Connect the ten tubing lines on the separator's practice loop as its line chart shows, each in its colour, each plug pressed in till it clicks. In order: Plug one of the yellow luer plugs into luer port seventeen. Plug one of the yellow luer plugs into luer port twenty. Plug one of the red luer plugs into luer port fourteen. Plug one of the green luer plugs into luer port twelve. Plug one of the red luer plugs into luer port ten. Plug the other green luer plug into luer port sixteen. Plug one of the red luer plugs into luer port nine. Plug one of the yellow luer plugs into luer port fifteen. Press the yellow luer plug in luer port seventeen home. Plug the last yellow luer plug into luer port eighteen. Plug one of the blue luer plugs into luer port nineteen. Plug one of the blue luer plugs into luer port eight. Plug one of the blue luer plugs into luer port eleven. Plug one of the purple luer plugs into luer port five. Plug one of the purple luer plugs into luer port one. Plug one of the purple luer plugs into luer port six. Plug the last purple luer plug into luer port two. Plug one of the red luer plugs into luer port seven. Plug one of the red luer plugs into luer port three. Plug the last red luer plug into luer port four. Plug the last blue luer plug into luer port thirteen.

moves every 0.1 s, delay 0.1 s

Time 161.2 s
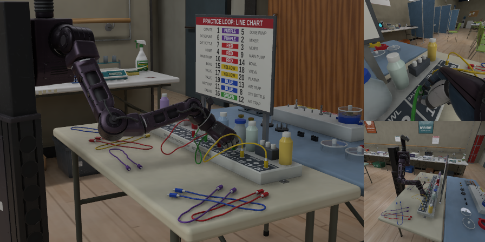C513 R542619653538577551573509432001t511530605i515549606m506538552r492536547l482535543e445593623

hold
hold
hold
hold
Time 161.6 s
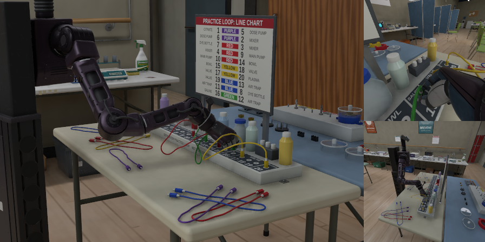C513 R542619653538577551573509432001t511530605i515549606m506538552r492536547l482535543e445593623

R500499501501500505500
R500499501502500508500
R500499501501500507500
hold
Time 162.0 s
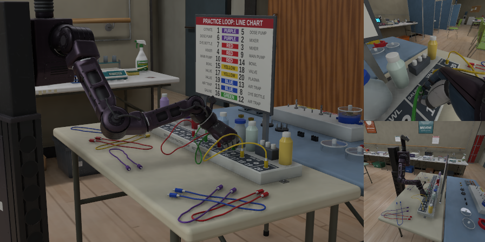C513 R543619653533579552572515433001t511530605i515549606m506538552r492536547l482535543e447592623

hold
hold
hold
hold
hold
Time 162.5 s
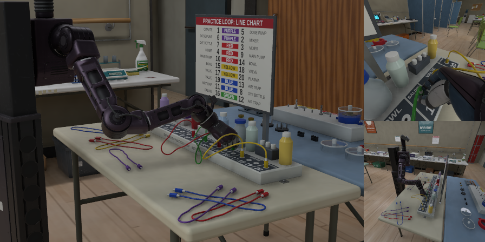C513 R542619653531579552572516432001t511530605i515549606m506538552r492536547l482535543e448592623

hold
R499501501
R499502501
R499504501
R500504501
R500504501
